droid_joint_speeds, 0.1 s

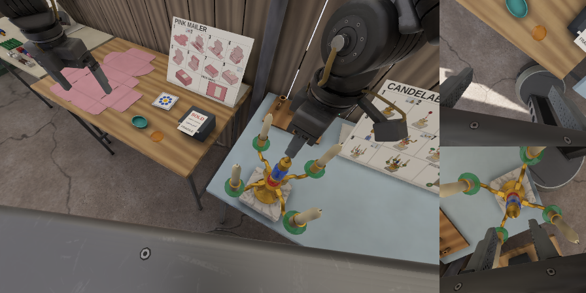R joints 146 17 -118 137 -44 30 156, 342 -128 331, 0 0 -100, -80 60 0, 46. L joints -37 134 37 107 -71 29 139, 474 422 314, 0 0 -100, 0 -100 0, 110. Torso joints 711. Base. Camera 120 9 634, 54 7 -84, 12 -99 0

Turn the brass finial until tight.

[0.19, 0.08, 0.04, -0.10, -0.03, 0.29, -0.08, 0.22, -0.02, 0.01, 0.00, -0.03, 0.01, 0.01, -0.01, 0.00, -0.001, 0.000, 0.000, 0.00]
